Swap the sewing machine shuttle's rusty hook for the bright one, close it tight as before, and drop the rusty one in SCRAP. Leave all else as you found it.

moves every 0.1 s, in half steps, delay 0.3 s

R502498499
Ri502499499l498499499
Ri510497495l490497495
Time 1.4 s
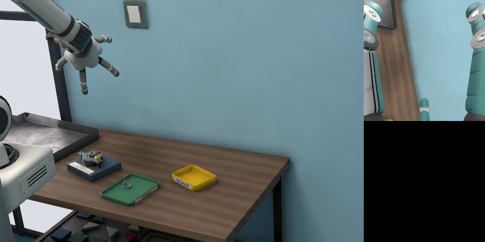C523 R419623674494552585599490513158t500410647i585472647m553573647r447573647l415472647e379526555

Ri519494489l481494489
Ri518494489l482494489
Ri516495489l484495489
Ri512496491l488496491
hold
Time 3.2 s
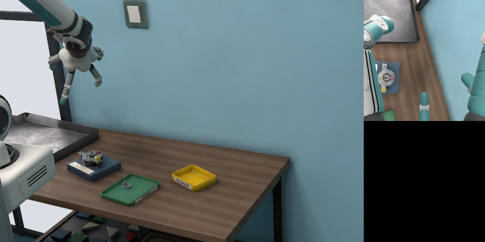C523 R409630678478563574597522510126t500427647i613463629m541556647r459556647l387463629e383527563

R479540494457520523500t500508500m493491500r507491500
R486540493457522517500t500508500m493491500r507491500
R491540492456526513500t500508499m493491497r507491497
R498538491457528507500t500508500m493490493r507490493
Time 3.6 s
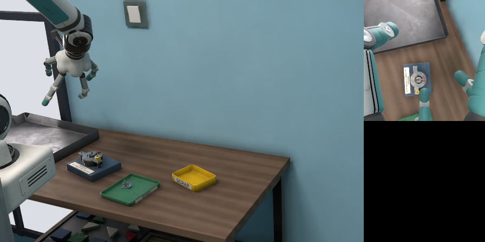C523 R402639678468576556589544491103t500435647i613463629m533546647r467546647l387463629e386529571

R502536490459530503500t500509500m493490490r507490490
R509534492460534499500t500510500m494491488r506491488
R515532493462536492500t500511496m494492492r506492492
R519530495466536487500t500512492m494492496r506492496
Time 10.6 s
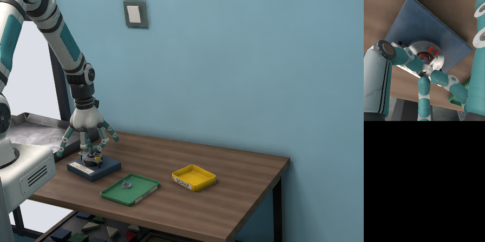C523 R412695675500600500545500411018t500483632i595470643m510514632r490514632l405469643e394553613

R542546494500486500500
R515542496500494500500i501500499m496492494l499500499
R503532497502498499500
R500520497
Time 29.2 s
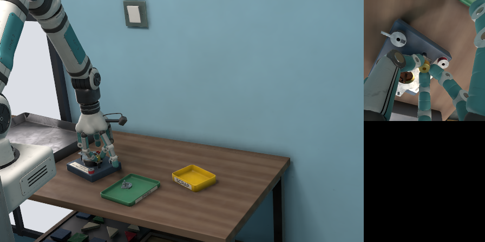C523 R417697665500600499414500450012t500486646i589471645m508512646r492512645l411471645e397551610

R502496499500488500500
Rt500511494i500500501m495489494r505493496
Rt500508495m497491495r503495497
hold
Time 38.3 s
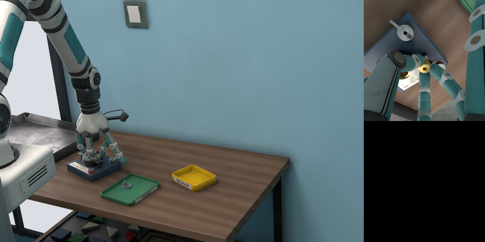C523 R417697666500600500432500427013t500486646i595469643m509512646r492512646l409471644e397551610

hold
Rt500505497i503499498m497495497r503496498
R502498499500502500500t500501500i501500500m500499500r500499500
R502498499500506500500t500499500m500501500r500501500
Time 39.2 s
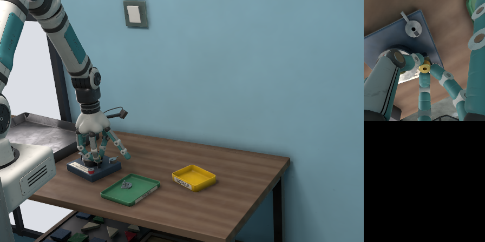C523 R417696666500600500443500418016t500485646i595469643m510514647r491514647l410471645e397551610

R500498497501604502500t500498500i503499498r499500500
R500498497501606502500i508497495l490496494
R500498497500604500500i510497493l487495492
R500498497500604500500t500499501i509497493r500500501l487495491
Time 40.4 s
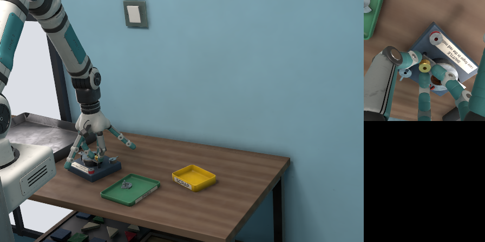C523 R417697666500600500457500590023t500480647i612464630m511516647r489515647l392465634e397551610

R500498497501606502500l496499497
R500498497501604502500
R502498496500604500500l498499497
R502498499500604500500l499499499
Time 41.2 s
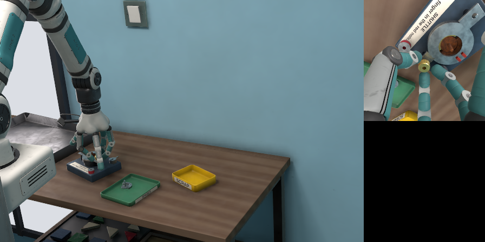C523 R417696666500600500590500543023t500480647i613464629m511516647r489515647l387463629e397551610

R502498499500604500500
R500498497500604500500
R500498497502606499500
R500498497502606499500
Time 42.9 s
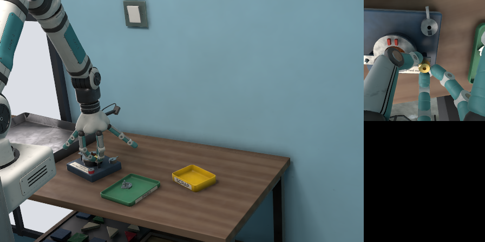C523 R417696666500600500487500401018t500484647i613464629m510514647r490514647l387463629e397551610

R502498499501424502500t500509495i493502506m496493496r506493495l507502506
R502496499501406502500t500509495m496493496r506493495l506502505
R502496499500398500500i494502505l506502505
R502496499500394500500i494502505l506502505
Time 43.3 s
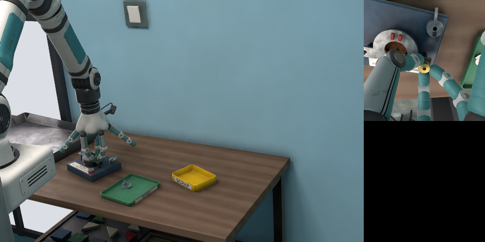C523 R417697665500600500509499400014t500486646i612464630m508513646r491512647l389464631e397551610

R500496497501394502500i494502505l506502504
R502496496501396502500i494502504l506502504
R503496497502396499500i497501502m497493496l506502504
R502496499502394499500l507502504
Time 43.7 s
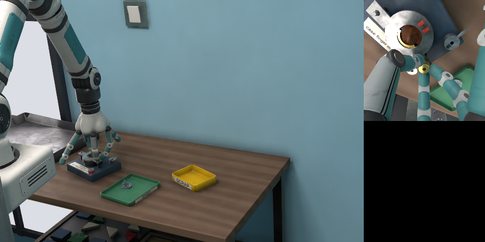C523 R417697666500600500574500433013t500486646i604466637m508512646r491512646l396466637e397551610

R502496499500394500500i498501501
R502496499500396500500
R502496499500396500500i497501502l503501502
R502496499500394500500i496501502l503501502
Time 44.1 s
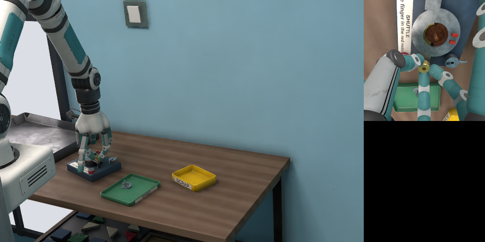C523 R417697665500600500600500504013t500486646i599468640m508512646r491512646l403468642e397551609

R502496499500394500500
R502496499500396500500i498500501r506494496l501500500
R502496499500396500500i498501501
R502496499500394500500
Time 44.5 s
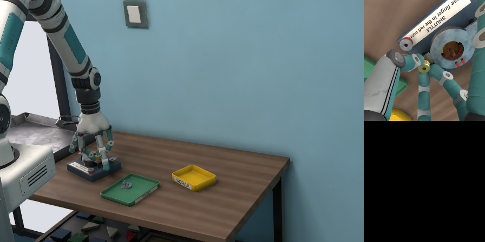C523 R417697665500600500568500574013t500486646i596469642m508512646r491512646l408470644e397551610

R502496499500394500500t500509494r505494496l501501500
R502496499500396500500
R502496499500396500500i498500501l502501501
R500496497500394500500
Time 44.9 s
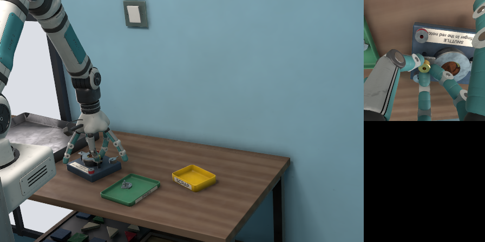C523 R417696665500600500496500600013t500486646i593470644m509512646r492512646l409470644e397551610

R500496497500394500500
R502496499500396500500
R502496499500396500500
R502496496500394500500
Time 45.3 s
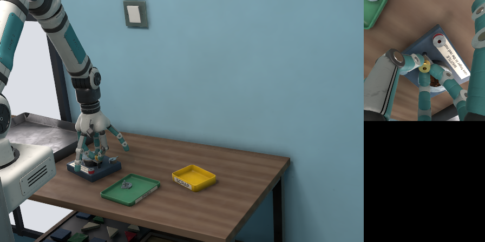C523 R417697666500600499427500568013t500486645i591470644m509512646r492512646l411471645e397551610

R502496496501394502500
R502496499501396502500
R502496499500396500500
R502496499500394500500
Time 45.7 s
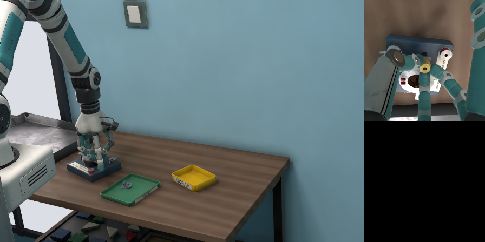C523 R417696665500600499400500496013t500486645i591470645m509512646r492512646l411471645e397551610

R502496499500414500500
R503496497502456499500
hold
hold
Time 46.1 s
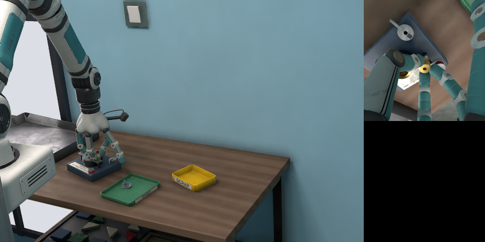C523 R417696666500600500432500427013t500486645i591470645m509512646r492512646l411471645e397551610

Rt500506497m496494496r504494496
R502496499500504500500t500502499m499498499r502498499
R502496499500508500500t500499500m501500500r500501500
R502498499500514500500m501500500
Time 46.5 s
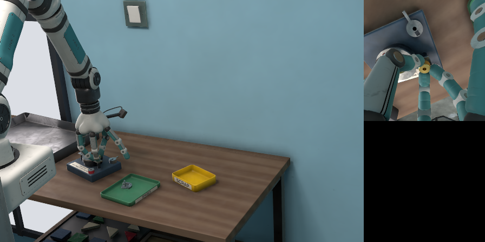C523 R417696665501600500448500415013t500486645i591470645m509512646r491512646l411471645e397551609

R500498497500530500500t500499500m501500500r500500499
R500498497501550502500t500499500m500501500r499500500
R500498497501576502500t500498500m501501500r499500500
R502498496500594500500m500501499
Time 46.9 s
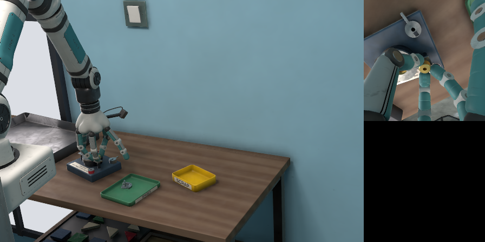C523 R417696666501600500441500419017t500485645i591470645m510514646r491514647l411471645e397551610

R500498497500602500500t500499500
R500498497500604500500
R500500497500606500500i504499498r499501499l496499498
R500500497500606500500t500499501i511497494m501501501r499501500l488496494
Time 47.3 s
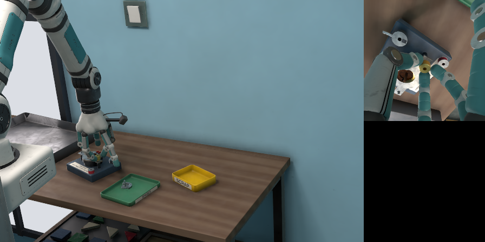C523 R417696665500600500406500466019t500483645i591470645m510514646r490514647l411471645e397551609

R502498499500604500500i513496492l485495491
R502498499500604500500t500498501i511497493r499501500l484495489
R500498497500606500500l488496490
R500498497500606500500i510497491l491497492
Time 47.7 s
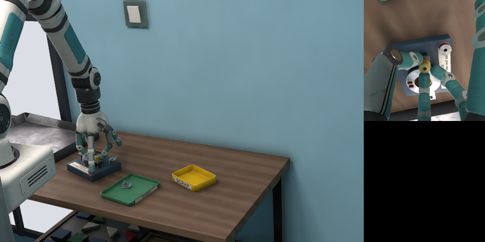C523 R417696665500600500410500543020t500483646i598468641m510515646r489515646l404469642e397551609

R500498497500604500500l494498495
R502498499500604500500
R502498499501604502500
R500498497501606502500i505498495
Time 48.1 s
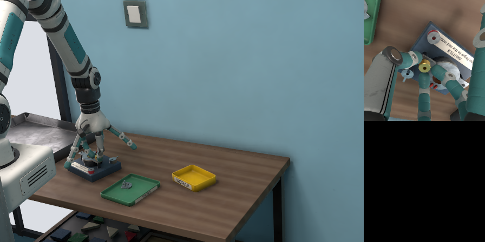C523 R417696666500600500466500594022t500481647i606466635m511515646r489515646l390464631e397551609

R500498497500606500500
R500498497500604500500
R500498497500604500500
R503498497500606500500i502499498
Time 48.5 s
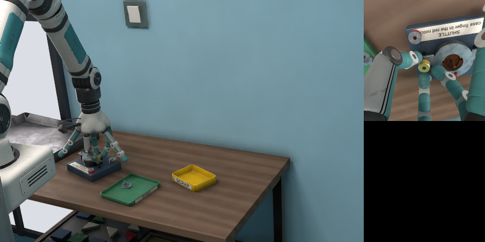C523 R417696665500600500543500590022t500481647i608465634m511515646r488516646l387463629e397551609

R502498499500604500500
R500498497500604500500
R500498497500604500500
R500498497502606499500
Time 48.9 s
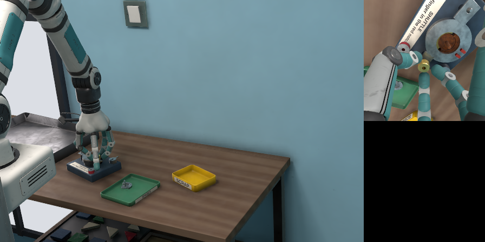C523 R417696666500600500594500534022t500481647i608465633m511515646r488516646l387463629e397551609

R500498497502606499500
R500498497500604500500
R502498499501604502500
R502500499500604500500
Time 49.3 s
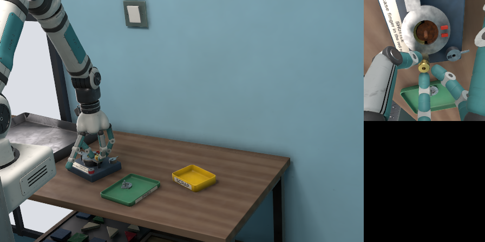C523 R417696665500600500591500458022t500481647i608465634m511515646r488516646l387463629e397551609

R500498497500606500500
R500498497500606500500
R500498497500584500500
R502498499500544500500
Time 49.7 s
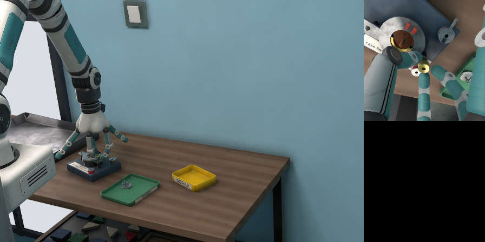C523 R417696666500600500535500406022t500481647i608465634m511515646r488516646l387463629e397551609

R502498499
hold
hold
Rt500503500i505499495m499498500r502498500
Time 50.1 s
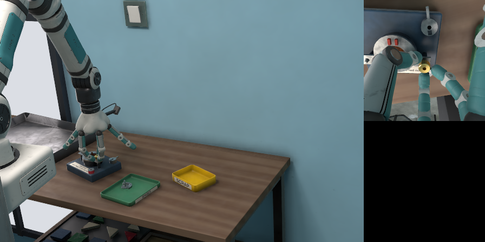C523 R417696666500600500486500401022t500481647i608465634m511515646r488516646l387463629e397551609

R500498497500496500500t500505500m497496500r503496500
R500498497500492500500t500505500
R500498497500488500500t500504500m497496500r503496500
R502498499500472500500t500502499i504498496m499498499r501498499
R502498499500450500500t500506496i502499498m497496497r503496497l502501502
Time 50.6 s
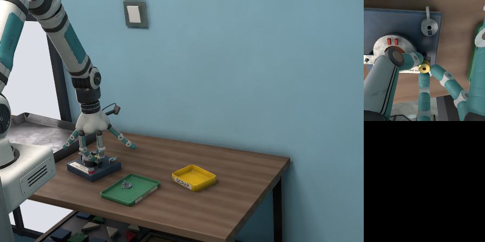C523 R417696665500600500488500401017t500484647i608465633m510513647r490514647l387463629e397551609

R502500499500424500500t500510493i498500501m495492494r506493494l506502505
R500498497501406502500i495502504l507502506
R500496497501398502500t500510495i495502504m496492495r507493495l506502505
R500496497502396499500i497501502l506502505
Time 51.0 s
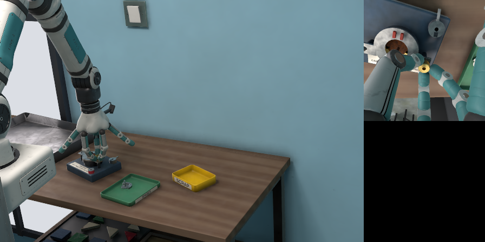C523 R417696666500600499516499401014t500486646i608465633m508513647r490512647l388464630e397551610

R502496499502394499500i499500501l506502505
R502496499500394500500l506502504
R503496497498394501500
R502496499500396500500
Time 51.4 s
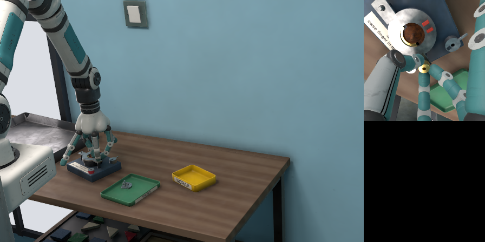C523 R417696665500600500580500440013t500486646i599468641m508512646r491512646l396466637e397551609

R502496499501396502500r505493496l505501503
R502496499500394500500i500500499l506502503
R503496497500394500500
R502496499500396500500t500511494l504501502
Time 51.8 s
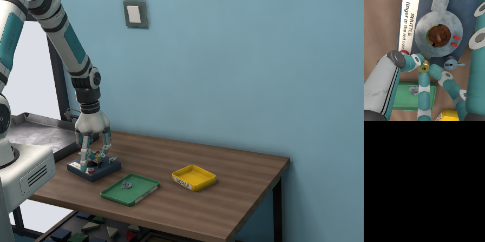C523 R417696666500600500599500514013t500486646i600467640m508512646r491512646l401468640e397551609

R502496499500396500500l504501502
R502496499500394500500
R502496499500394500500
R502496499500396500500
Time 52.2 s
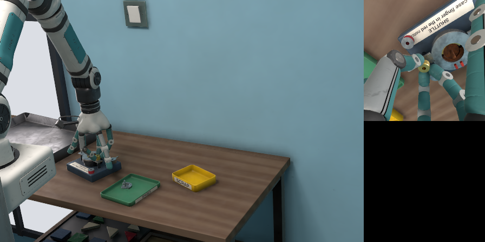C523 R417696665500600500561500580013t500486646i596469643m508512646r491511646l407470643e397551609

R502496499500396500500
R502496499501394502500
R502496499501394502500
R502496499500396500500
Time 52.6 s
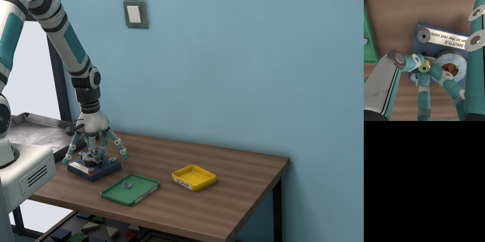C523 R417696665500600499487501599013t500486646i595469643m508512646r491512646l410471645e397551609

R502496499502396499500
R502496499502394499500
R502494499500394500500
R502496499500396500500
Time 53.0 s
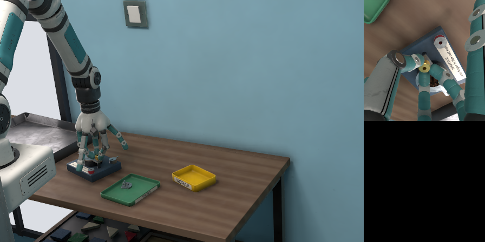C523 R417696665500600499421500561013t500486646i595469643m509512646r491512646l410471645e397551609

R502496499500396500500
R502494499500394500500
R502494499500394500500
R500496497501396502500
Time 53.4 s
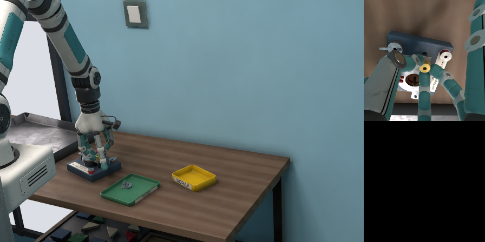C523 R417696665500600500401500487013t500487646i595469643m509512646r492512646l410471645e397551609

R500496497501416502500
R500496497500456500500
hold
R500498497500498500500
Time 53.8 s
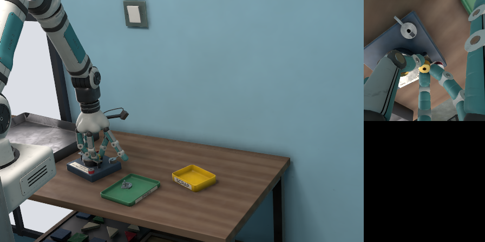C523 R417696666500600500438500422013t500487646i595469643m509512646r491512647l410471645e397550609

hold
hold
R502488496r506492494
R500476497500504500500
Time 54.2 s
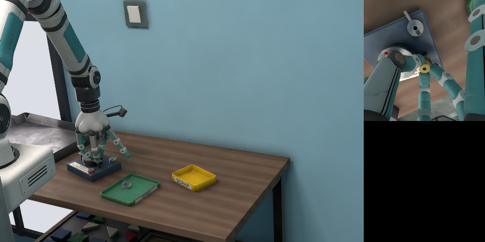C523 R417695666500600500448500415013t500487646i595469643m509512646r491512647l410471645e397550609

R491476502500520500500
R481484508500540500500
R469492515500564500500
R458498519500584500500
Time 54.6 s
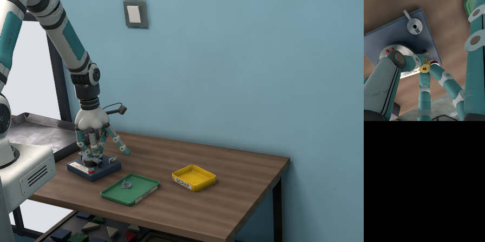C523 R417693666500600500445500416013t500487646i595469643m509512646r492512646l410471645e396549608

R456506519500592500500
R456510519500592500500r504492495
R457512520501592502500
R457512520501594502500
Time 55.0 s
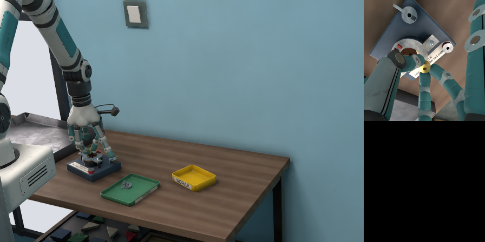C523 R409692669500600500411500454013t500487646i595469643m509512646r492512646l410471645e393548608

R457518520500590500500
R460522518500584500500
R469526513501566502500
R481526508501544502500
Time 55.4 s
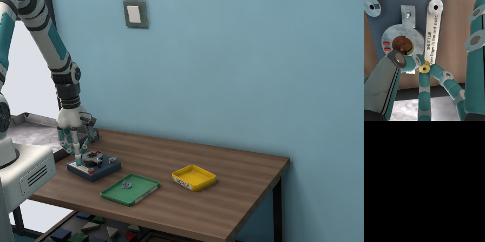C523 R400695674500600500402500522013t500487646i595469643m509512646r492512646l410471645e389551612

R491524502500522500500
R497522500
R500514497
hold
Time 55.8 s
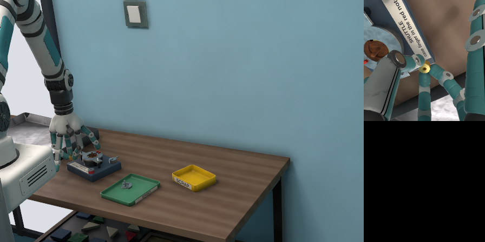C523 R394701677500600499420500560013t500487646i595469643m509512646r491512646l410471645e386555617

hold
R502498499500502500500t500506497i503499498m497495498r503495498
Rt500501500i501500500m499499500r501499500
Rt500499500m500501500r500501500
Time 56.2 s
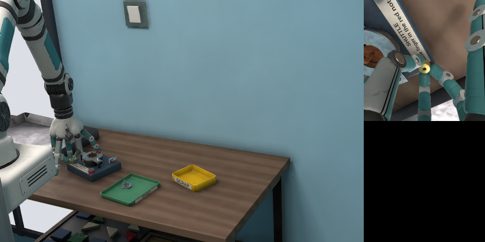C523 R394703677500600499421500561013t500487646i595469643m509512646r491512646l410471645e386557619

Rr500500499
Rt500499499m501501499r499501499
Ri499500500
Rt500496500i503499498m502502500r498502500l496499498
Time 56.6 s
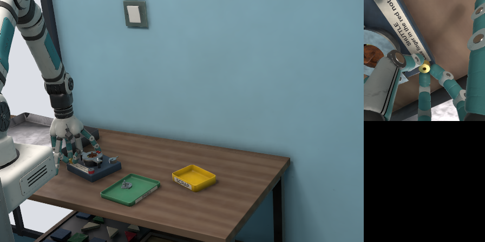C523 R394703677500600499421501562016t500485647i595469643m509513647r491514646l410471645e386557619

Ri502499499
Ri505498497l492497496
Ri510497493l487496492
Ri507498495l487496491
Ri510497492l489497492
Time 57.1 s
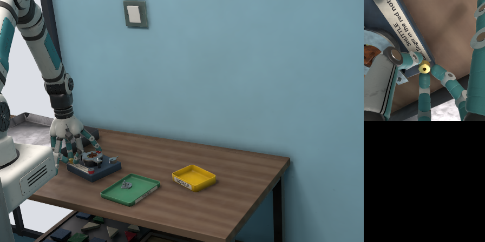C523 R394703677500600499421501562021t500481646i598468641m511515646r489515646l407470643e386558619

Rl491497492
R500492497t500497500i507498494m502503500r498502500l493498494
R500478497t500493500m504506500r496505500
R503466497500506500500t500490500i503499497m506508500r494508500
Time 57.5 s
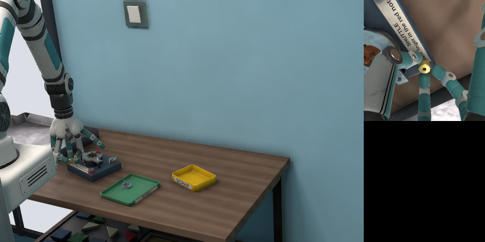C523 R394703677500600499421501562022t500481647i607465635m511515646r489516646l393465634e386558619

R509466498500524500500t500489500m507509500r493509500
R516470497502548499500t500489500m507510500r493510500
R522474495500574500500t500489500i502499498m507510500r493510501
R526478494501590502500t500491500m506508501r494509501
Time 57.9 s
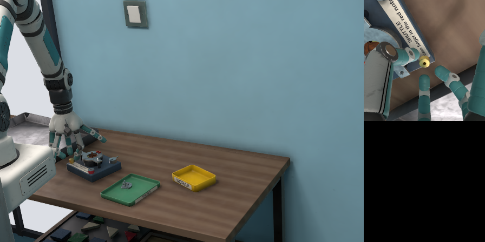C523 R394699677500600499424501565037t500473647i612464630m515521646r485521646l388464630e385555617

R530482496500598500500t500494500
R532486494500600500500i501500499m502503500
R532488494500600500500
R533490493500598500500
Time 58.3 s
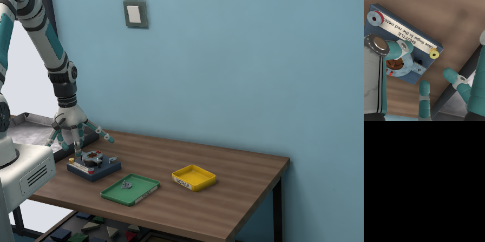C523 R399694677500600500471500596063t500460647i612463630m523532647r477532647l388464629e387552613

R535492495500592500500
R535494495500578500500i502499498
R530494496500554500500
R523496497502532499500
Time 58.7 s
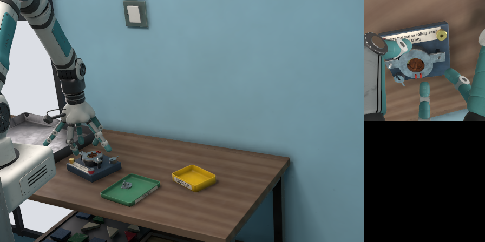C523 R405692676500600500543501590067t500458647i611464631m524534646r476534647l388464629e390551612

Ri501500499
R502498496500502500500
R500498497
hold
